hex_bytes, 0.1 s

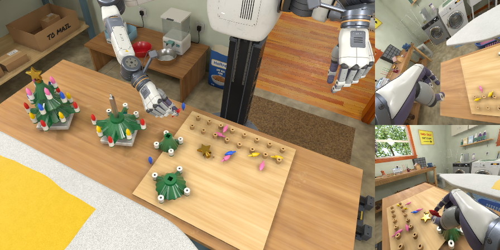R -43 689 683, 75 65 -13, 4 -24 -97, 4, tips 15 33 124, 16 60 125, 6 43 69, -10 41 62, -21 40 56. L 377 459 556, 0 100 0, 8 0 100, 11, tips 15 -29 124, 15 -66 125, 6 -44 74, -10 -40 66, -21 -39 60. Base. Camera 843, 0 74 67, 100 0 0

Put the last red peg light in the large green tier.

7A57A67637A68A2880FFF80C8227FC80D7DE7FD800800800800800800800800800800800800800800800E19800800800800800800800800800800800800800800800800800800
